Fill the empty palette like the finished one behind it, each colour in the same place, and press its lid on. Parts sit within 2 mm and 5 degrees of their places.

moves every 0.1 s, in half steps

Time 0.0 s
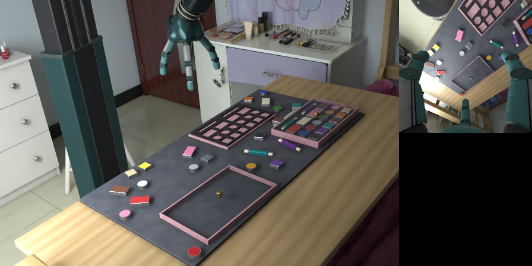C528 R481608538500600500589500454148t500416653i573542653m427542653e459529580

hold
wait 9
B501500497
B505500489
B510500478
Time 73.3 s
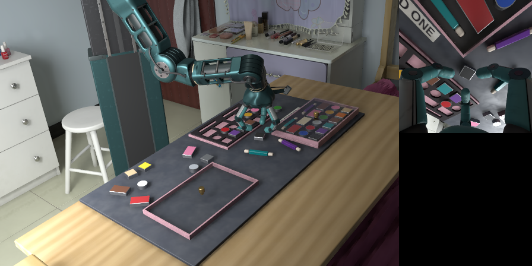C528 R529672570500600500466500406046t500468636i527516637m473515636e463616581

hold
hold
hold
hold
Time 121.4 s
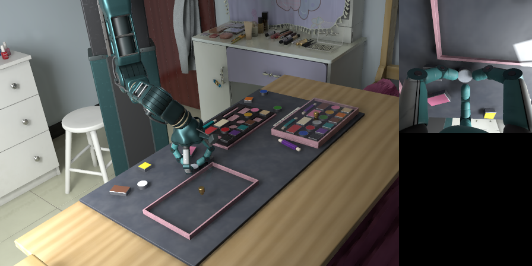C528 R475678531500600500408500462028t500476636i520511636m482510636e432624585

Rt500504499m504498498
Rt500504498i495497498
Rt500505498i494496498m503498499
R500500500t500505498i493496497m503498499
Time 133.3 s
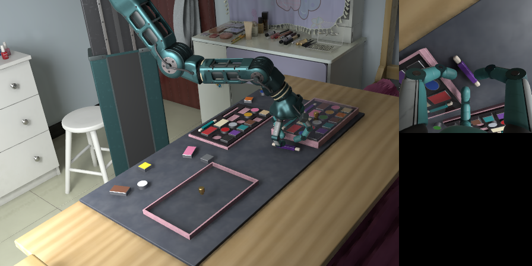C528 R547675551500600500401500514037t500473637i523513636m477513636e469612579

R500520500
R498516501t500503500i498499500m502499500
R498510501t500508500i493496500m507496500
R500504500t500511500i490494500m510494500
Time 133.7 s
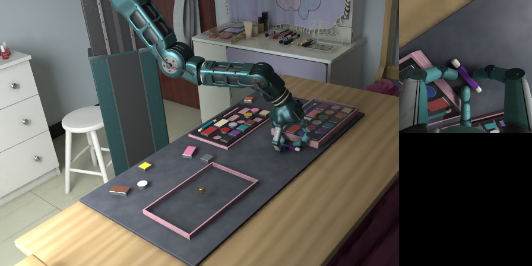C528 R547679551500600500401500514031t500477637i521512636m479512636e469612579

Rt500500499i498499499m501499499
Rt500502498i496498497m504498497
Rt500504497i494497496m506497496
hold
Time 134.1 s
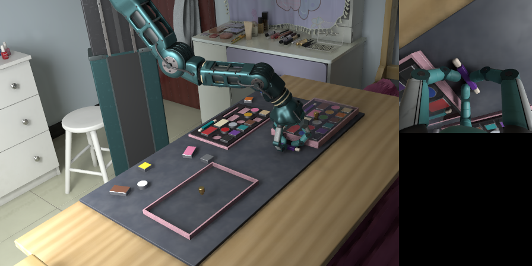C528 R547679551500600500401500514018t500482635i515508634m486508634e469612579

hold
hold
hold
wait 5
R500494500
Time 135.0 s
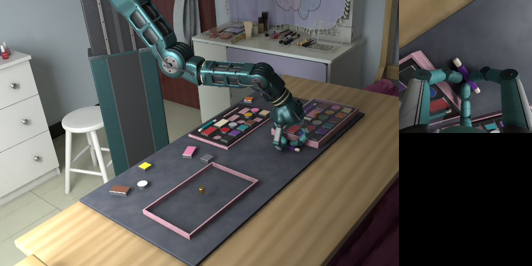C528 R547679551500600500401500514016t500484634i515509635m487508634e469612579

R500486500
R500478500
R500474500
R500478500
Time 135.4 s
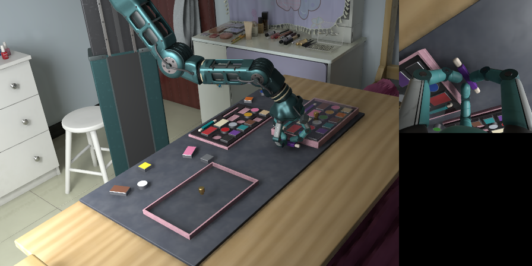C528 R547675551500600500401500514016t500484634i515509635m487508634e469612579

R500486500
R500494500
hold
hold
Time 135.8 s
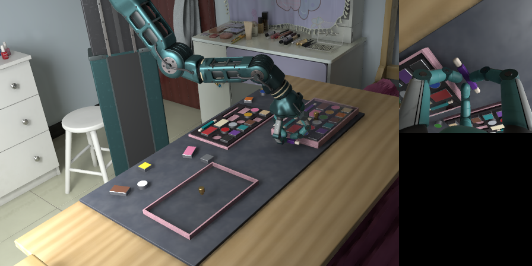C528 R547673551500600500401500514016t500484634i515509635m487508634e469612579

R500494500
R500482500e502482499
R500468500e502464499
R500456500e500456500
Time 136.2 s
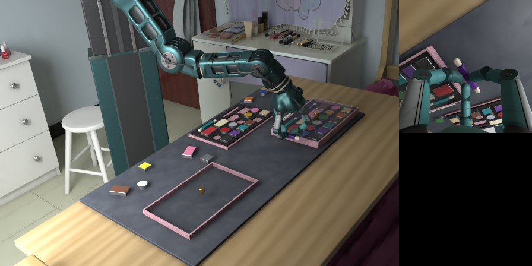C528 R547668551500600500401500514016t500484634i515509635m487508634e469608579

R498448501e500458500
R498450501e500458500
R500456500e500458500
R500458500e502458499
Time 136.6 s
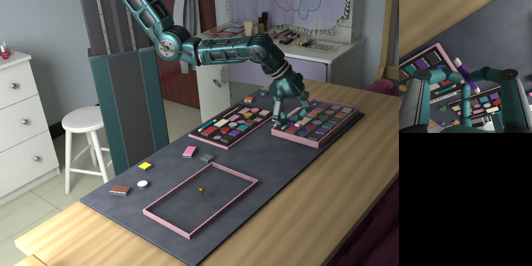C528 R547657551500600500401500514016t500484634i515509635m487508634e469599579

R500460500e502458499
R500468500e502458499
R500484500e502470499
hold
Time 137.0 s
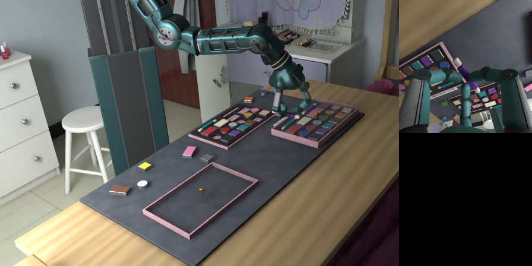C528 R547652551500600500401500514016t500484634i515509635m487508634e469591579

hold
hold
hold
R489502517500492500500
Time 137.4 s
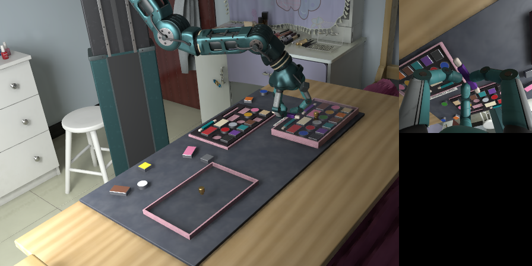C528 R547652551500600500401500513016t500484634i515509635m487508634e469591579

R476506537500482500500
R463514560500464500500
R452518577500446500500
R445522588502434499500
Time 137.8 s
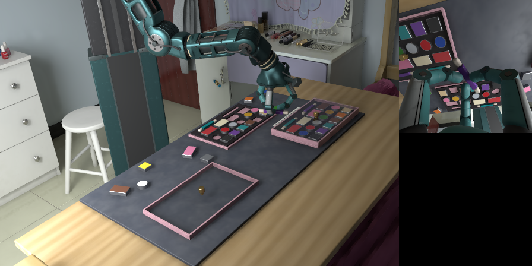C528 R538655565500600500402500481016t500484634i515509635m487508634e460596585

R443524592503430501500
R442526595501430502500
R442528595502428499500
R441530596502428499500
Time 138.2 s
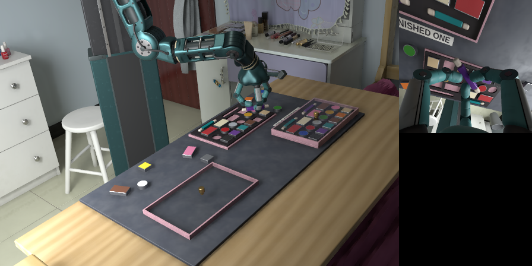C528 R525661586501600500426501433016t500484634i515509635m487508634e449601591

R441532596503430501500
R441534596503432501500
R441536596500436500500
R448536581500450500500
